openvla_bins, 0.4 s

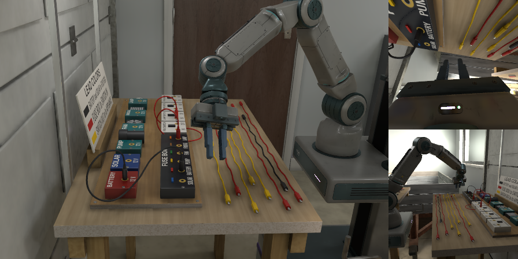R 53 58 930, 2 92 -38, 94 11 31, 22. Base. Camera 1266, 3 -93 -36

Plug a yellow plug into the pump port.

143 153 141 98 165 106 51 128 128 128
